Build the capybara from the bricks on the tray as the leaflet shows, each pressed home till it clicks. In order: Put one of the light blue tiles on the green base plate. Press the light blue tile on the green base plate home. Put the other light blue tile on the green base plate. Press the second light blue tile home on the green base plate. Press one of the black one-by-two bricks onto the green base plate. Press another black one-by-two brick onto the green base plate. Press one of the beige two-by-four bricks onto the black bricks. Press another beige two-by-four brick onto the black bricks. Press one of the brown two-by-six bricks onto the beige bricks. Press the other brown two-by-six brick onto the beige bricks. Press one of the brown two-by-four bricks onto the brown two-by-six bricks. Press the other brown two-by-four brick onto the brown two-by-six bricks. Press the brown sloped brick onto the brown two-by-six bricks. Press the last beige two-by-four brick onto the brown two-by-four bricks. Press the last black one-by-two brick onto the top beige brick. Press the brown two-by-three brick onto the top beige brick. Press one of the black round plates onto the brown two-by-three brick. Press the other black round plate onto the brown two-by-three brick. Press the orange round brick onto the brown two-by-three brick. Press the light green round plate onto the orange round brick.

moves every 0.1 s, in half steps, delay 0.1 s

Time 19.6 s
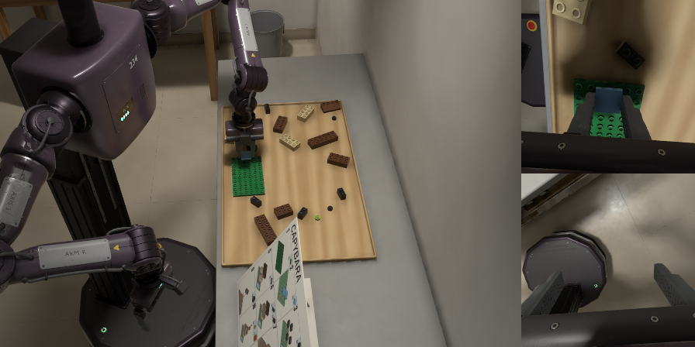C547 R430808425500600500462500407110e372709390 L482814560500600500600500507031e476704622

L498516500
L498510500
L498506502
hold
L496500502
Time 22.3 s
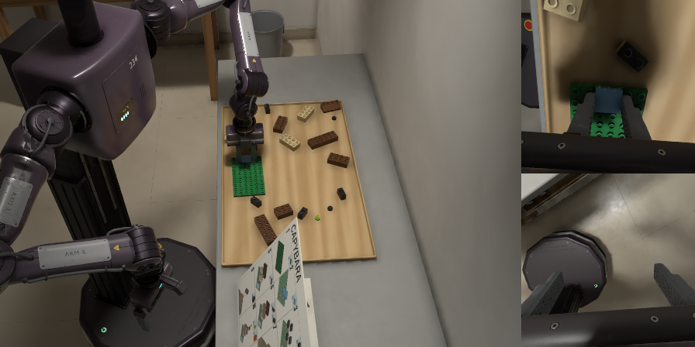C547 R430808425500600500462500407110e372709390 L482818560500600500600500507031e477705621

L498500500500500500508
L498494500
L498488500500500500490
L500490500500500500490
L498496502500500500471
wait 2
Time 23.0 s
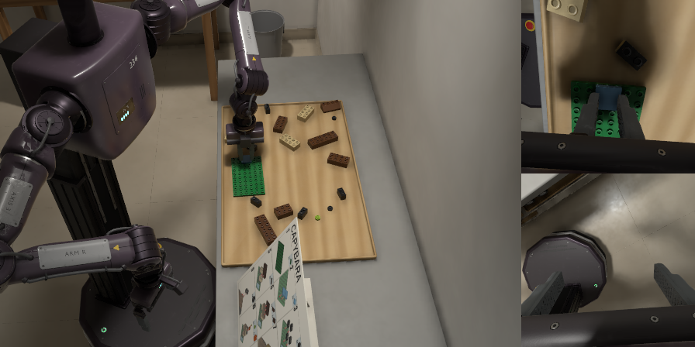C547 R430808425500600500462500407110e372709390 L482816560500600500600500507026e477705622

hold
hold
hold
hold
L498502500
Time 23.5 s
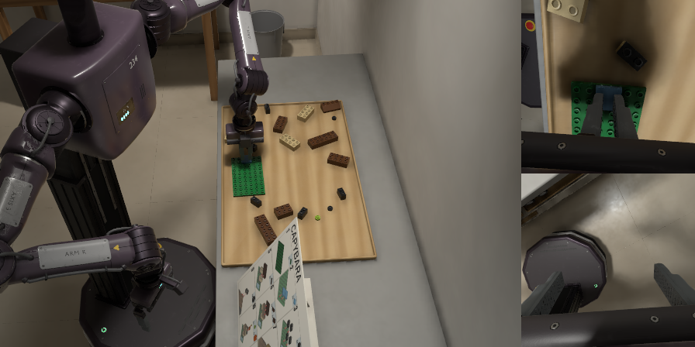C547 R430808425500600500462500407110e372709390 L482816560500600500600500507012e477705622

L498506500
L500506500
L500506500
L500508500
L500512500
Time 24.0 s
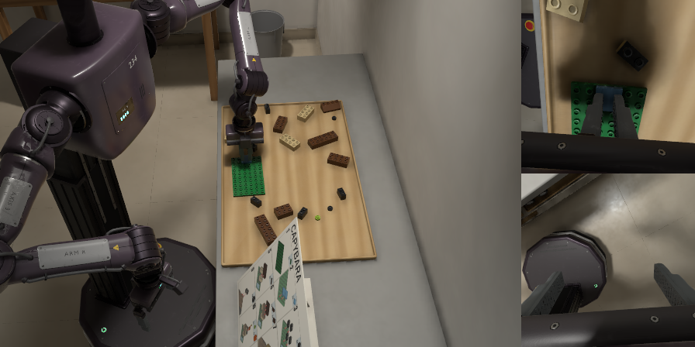C547 R430808425500600500462500407110e372709390 L482817560500600500600500507012e477705621

L500512500
L500502502
hold
hold
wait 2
L497486516500500500488
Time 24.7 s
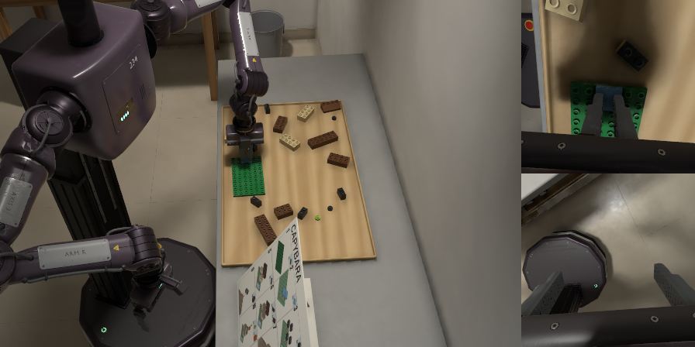C547 R430808425500600500462500407110e372709390 L482817560500600500600500507012e477705621

L495472534500500500536
L492466560500504500500
L491466584500508500500
L490472598500512500500
L488480603500516500500
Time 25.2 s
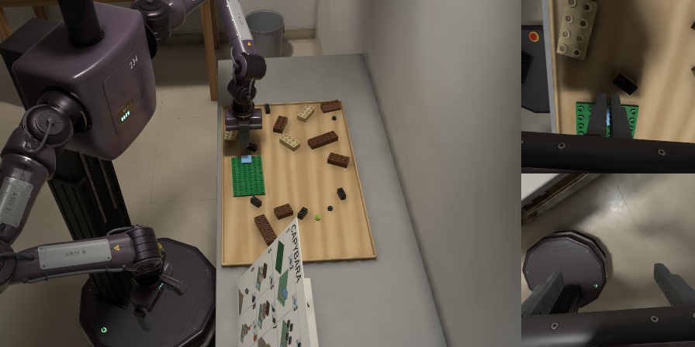C547 R430808425500600500462500407110e371709390 L481810575500600500600500503003e456700636

L488486605500518500500
L490490602500518500500e395488526
L490496596502520500500
L491502584502518500500
L492512560500514500500
